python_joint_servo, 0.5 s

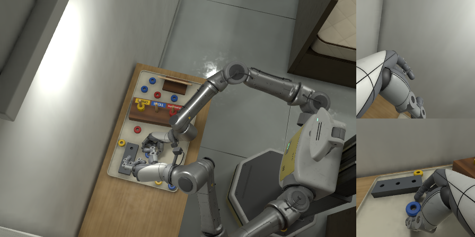R joints 101 24 -96 73 -125 39 -52, 739 171 804, 18 64 -74, 96 -26 0, 27, tips 14 21 134, 16 81 135, 7 47 80, -11 43 71. L joints 98 73 -44 95 71 -84 108, 702 315 1308, 58 -58 -57, -70 -71 1, 27, tips 15 -21 123, 16 -81 124, 7 -47 80, -11 -43 71. Torso joints 506. Camera 484 617 2517, 10 -36 -93, -95 -32 2
right.servo_j([1.758, 0.411, -1.683, 1.275, -2.174, 0.677, -0.913])
right.gripper.move(0.027)
right.move_thumb(0.014, 0.021, 0.134)
right.move_index(0.016, 0.081, 0.135)
right.move_middle(0.007, 0.047, 0.080)
right.move_ring(-0.011, 0.043, 0.071)
left.servo_j([1.714, 1.280, -0.761, 1.654, 1.234, -1.464, 1.887])
left.gripper.move(0.027)
left.move_thumb(0.015, -0.021, 0.123)
left.move_index(0.016, -0.081, 0.124)
left.move_middle(0.007, -0.047, 0.080)
left.move_ring(-0.011, -0.043, 0.071)
torso.move(0.506)

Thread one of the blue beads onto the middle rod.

right.servo_j([1.757, 0.410, -1.683, 1.274, -2.171, 0.676, -0.916])
right.gripper.move(0.020)
right.move_thumb(0.015, 0.026, 0.134)
right.move_index(0.016, 0.077, 0.135)
right.move_middle(0.006, 0.047, 0.079)
left.move_index(0.017, -0.082, 0.123)
